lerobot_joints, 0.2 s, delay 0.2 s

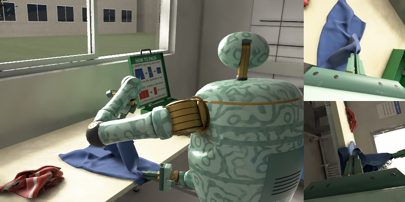R joints 10 -4 -58 79 50 11 -144, 385 200 20, 65 76 -1, 1 0 100, 3. L joints 68 42 -48 111 95 -124 138, 551 231 228, 47 0 -88, 62 -71 33, 4. Torso joints 332. Base. Camera -643 761 684, 84 -48 -27, -49 -87 3
{"right_j1.pos": 10.3, "right_j2.pos": -3.6, "right_j3.pos": -57.5, "right_j4.pos": 78.8, "right_j5.pos": 50.0, "right_j6.pos": 11.5, "right_j7.pos": -144.0, "right_grip.pos": 3, "left_j1.pos": 67.7, "left_j2.pos": 42.1, "left_j3.pos": -47.7, "left_j4.pos": 111.1, "left_j5.pos": 95.4, "left_j6.pos": -124.4, "left_j7.pos": 137.8, "left_grip.pos": 4, "t1.pos": 332.2, "forward.pos": 0.0, "left.pos": 0.0, "turn_left.pos": 0.0}

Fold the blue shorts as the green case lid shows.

{"right_j1.pos": 10.4, "right_j2.pos": -3.6, "right_j3.pos": -57.6, "right_j4.pos": 78.7, "right_j5.pos": 49.9, "right_j6.pos": 11.6, "right_j7.pos": -144.0, "right_grip.pos": 0, "left_j1.pos": 59.0, "left_j2.pos": 48.6, "left_j3.pos": -39.4, "left_j4.pos": 112.8, "left_j5.pos": 89.6, "left_j6.pos": -116.0, "left_j7.pos": 126.5, "left_grip.pos": 0, "t1.pos": 332.6, "forward.pos": 0.0, "left.pos": 0.0, "turn_left.pos": 0.0}
